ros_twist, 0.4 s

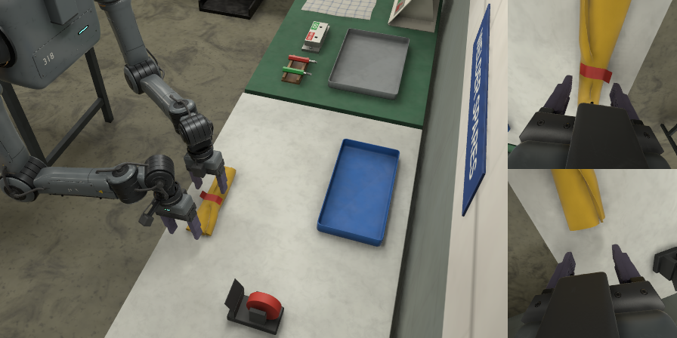R 444 -149 916, 21 0 -98, 98 0 21, 67. L 436 19 913, 14 1 -99, -99 -5 -14, 69. Base. Camera 916 -781 1976, -27 62 -73, 92 39 -1

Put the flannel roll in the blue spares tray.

right_twist: {linear: {x: 0.000, y: 0.000, z: 0.000}, angular: {x: 0.00, y: 0.00, z: 0.00}}
right_gripper: {position: 0.067}
left_twist: {linear: {x: -0.004, y: 0.050, z: 0.000}, angular: {x: 0.00, y: 0.00, z: 0.12}}
left_gripper: {position: 0.069}
cmd_vel: {linear: {x: 0.000, y: 0.000}, angular: {z: -0.112}}
